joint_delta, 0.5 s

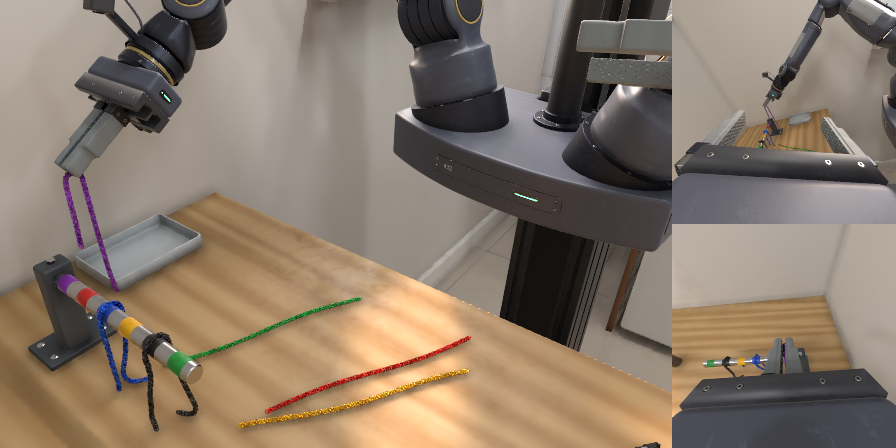R joints 2 38 1 93 40 -9 119, 691 -208 1052, 83 9 -56, 11 -99 0, 4. L joints 33 12 1 113 63 87 21, 404 202 1186, 29 -95 -7, -87 -23 -44, 110. Torso joints 569. Camera 882 381 1313, -60 -61 -52, -71 70 0

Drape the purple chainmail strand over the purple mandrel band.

R490519488468509512496496 L500501500500500500500500
